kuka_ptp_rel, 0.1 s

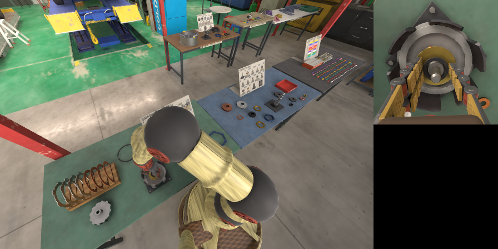R joints -48 6 42 107 -1 24 -102, 323 322 81, 1 0 -100, 50 87 0, 46. Torso joints 309. Base. Camera 47 178 930, 57 -16 -81, -27 -96 0

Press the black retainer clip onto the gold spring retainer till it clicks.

PTP_REL {A1 0.00, A2 0.09, A3 -0.02, A4 -0.08, A5 0.00, A6 0.04, A7 0.00}
GRIP(59.0)
